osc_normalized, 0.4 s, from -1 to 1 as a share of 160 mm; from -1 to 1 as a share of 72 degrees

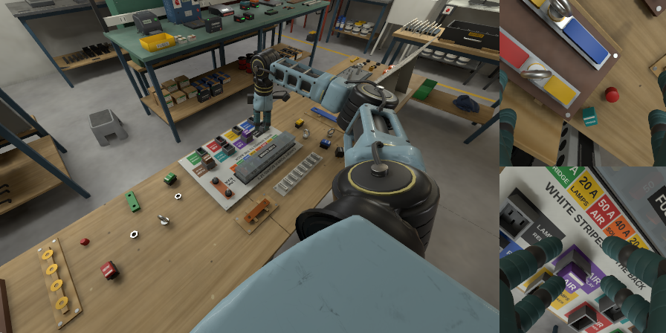R 492 -496 987, 2 -1 -100, -75 67 -2, 30, tips 19 -23 130, 19 23 131, -19 23 130, -19 -23 131. L 336 398 1083, 0 0 -100, 68 -73 0, 112, tips 19 66 131, 19 -66 131, -19 -66 131, -19 66 131. Base. Head -45 51. Camera 108 -53 1446, 45 -44 -78, -70 -71 0

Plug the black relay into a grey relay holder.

[-0.634, -0.400, -0.002, -0.004, 0.007, 0.159, 0.42, 0.000, 0.000, 0.000, 0.000, 0.000, 0.000, 0.000, 0.006, 0.005, 0.000, 0.000, 0.000, 0.000, -0.006, 0.002, 0.000, 0.000, 0.000, -1.00, 0.000, 0.000, 0.000, 0.000, 0.000, 0.000, 0.000, 0.000, 0.000, 0.000, 0.000, 0.000, 0.000, 0.000, 0.000, 0.000, 0.000]
